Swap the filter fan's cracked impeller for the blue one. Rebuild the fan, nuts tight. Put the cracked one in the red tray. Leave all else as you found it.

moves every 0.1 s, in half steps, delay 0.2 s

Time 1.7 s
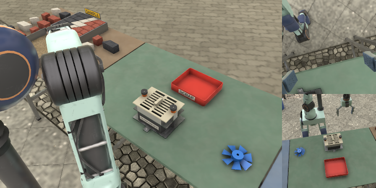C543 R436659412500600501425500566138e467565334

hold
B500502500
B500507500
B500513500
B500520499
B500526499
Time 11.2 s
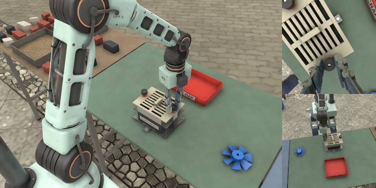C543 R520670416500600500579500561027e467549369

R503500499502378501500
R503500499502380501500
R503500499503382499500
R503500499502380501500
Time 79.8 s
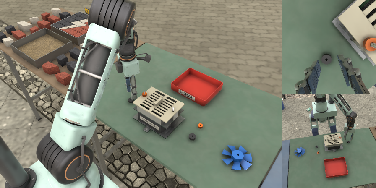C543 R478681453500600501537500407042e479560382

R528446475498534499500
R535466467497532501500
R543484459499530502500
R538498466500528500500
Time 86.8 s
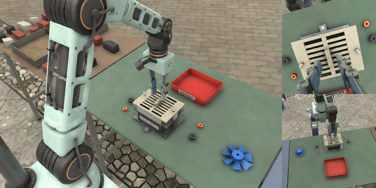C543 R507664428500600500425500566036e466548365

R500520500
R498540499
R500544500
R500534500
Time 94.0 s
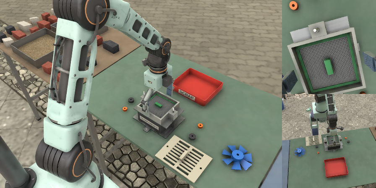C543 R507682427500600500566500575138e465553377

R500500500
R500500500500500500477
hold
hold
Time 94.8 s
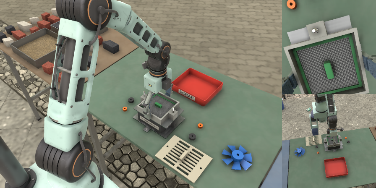C543 R506684427500600500566500575123e466554379

hold
R500472500
R500440500
R500404500
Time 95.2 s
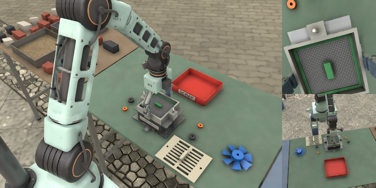C543 R506684427500600500566500575123e466554379

R499388502
R495390507
R490410513
R479444535
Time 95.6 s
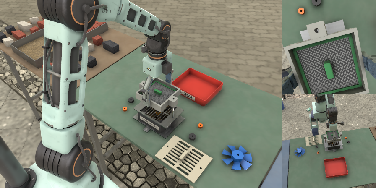C543 R506663428500600500566500575123e461549370

R464476556
R448512578500500500500
R438536593
R435546601
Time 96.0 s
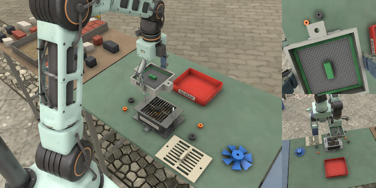C543 R500653436500600499566500575123e458547368

R433546600
R438544593
R440546588
R443560585
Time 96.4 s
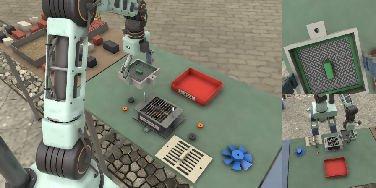C543 R486663458500600499566501575123e457554383

R447578582
R450588579
R452590573
R460584561
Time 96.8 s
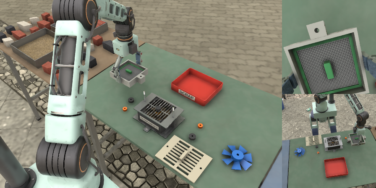C543 R474677476500600499566501575123e455566399

R470578546
R485560526
R495542513
R498520504
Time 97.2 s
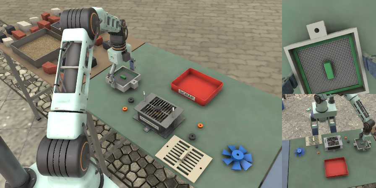C543 R466695488500600499566501575123e452581413

R500506500502500501515
R501502498500500500500
hold
hold
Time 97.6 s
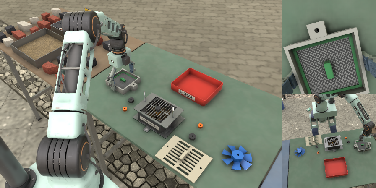C543 R465699489500600500566500575129e452584415

hold
hold
R500472500
R500444500500496500500
R503416497500484500500
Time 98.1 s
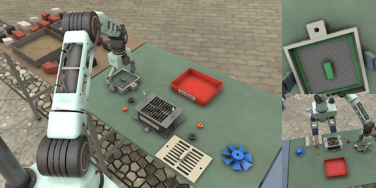C543 R465699489500600500566500575138e452584415

R509406489500470500460
R521410470500460500460
R534422449499456502460
R549440429499456502460e535438437
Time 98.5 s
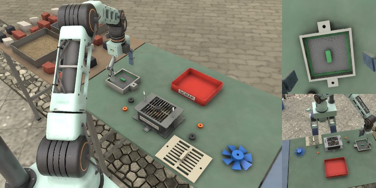C543 R467681487500600501553499585133e452576409

R558448413498454499460e536438428
R563456405498450499460e530442423
R567460402499448502460
R568468398497450501464
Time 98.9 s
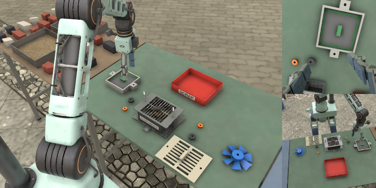C543 R477668471500600501521499598079e459563395

R569474396498450499500
R568480398498448499500
R567486400497448501500
R561498410497450501500
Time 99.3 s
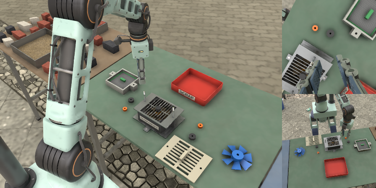C543 R492661449500600501483499598036e463552378

R550512426500452500500
R537536448498454499500
R525554467498456499500
R511556485498458499500
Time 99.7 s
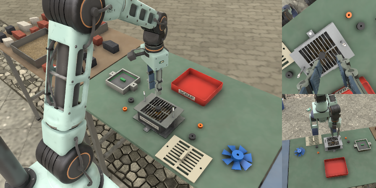C543 R504662430500600501448499585036e465548366

R503540493500462500500
R501522498500478500500
hold
hold
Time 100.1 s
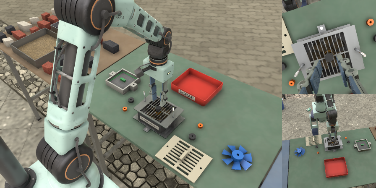C543 R506672427499600500425499567036e470550368

hold
R500520500
R500540500
R500544500
R500532500501498498500
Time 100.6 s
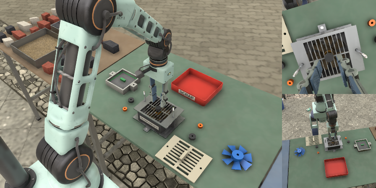C543 R506674427500600500425500566036e471550369

R500518500
R499506502500500500500
R500500500
R500498500500500500476
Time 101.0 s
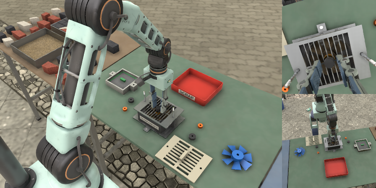C543 R507681427500600500424500566036e473553372

hold
hold
hold
hold
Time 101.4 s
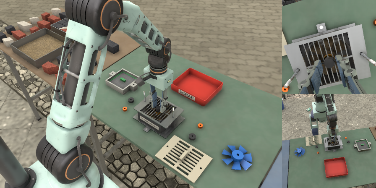C543 R507681427500600500425500566028e473553372

hold
hold
hold
R500474500
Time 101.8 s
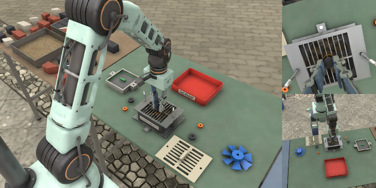C543 R507681427500600500425500566021e473553372

R500442500
R500408500
R497392501
R489398506
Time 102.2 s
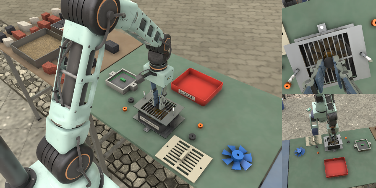C543 R507675427500600500425500566021e471551369

R478418512
R454450527
R432482539
R412510550
